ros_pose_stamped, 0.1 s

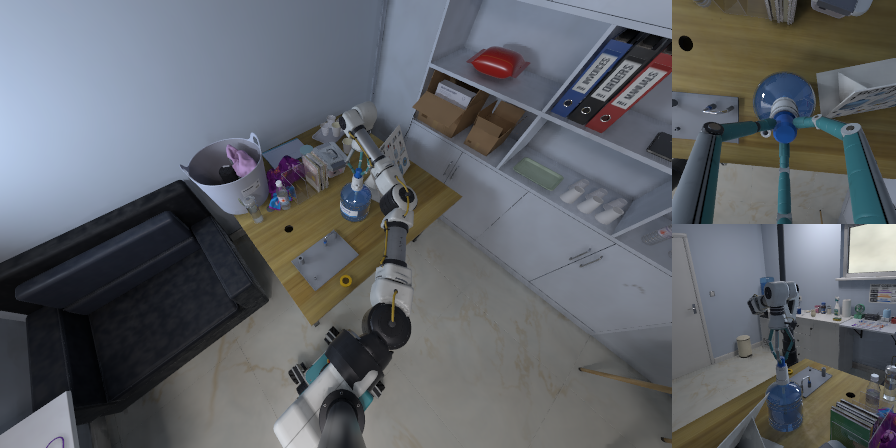R 568 -686 338, 0 0 -100, -45 -89 0, 27, tips 0 -18 198, 18 11 199, -18 11 199. Base. Head -43 57. Camera 55 -60 1124, 39 -36 -85, -68 -73 0
pose: {position: {x: 0.5684, y: -0.6859, z: 0.3381}, orientation: {x: 0.973, y: -0.232, z: -0.001, w: 0.001}}
gripper: {position: 0.0271}
thumb: {thumb_x: 0.0000, thumb_y: -0.0184, thumb_z: 0.1985}
index: {index_x: 0.0178, index_y: 0.0105, index_z: 0.1989}
middle: {middle_x: -0.0175, middle_y: 0.0110, middle_z: 0.1987}
base: {forward: 0.0000, left: 0.0000, turn_left: 0.000}
head: {pan: -0.750, tilt: 1.001}

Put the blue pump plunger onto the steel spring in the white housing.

pose: {position: {x: 0.5682, y: -0.6858, z: 0.3355}, orientation: {x: 0.973, y: -0.232, z: -0.001, w: 0.001}}
gripper: {position: 0.0124}
thumb: {thumb_x: 0.0000, thumb_y: -0.0064, thumb_z: 0.1952}
index: {index_x: -0.0042, index_y: -0.0005, index_z: 0.1909}
middle: {middle_x: 0.0043, middle_y: 0.0016, middle_z: 0.1907}
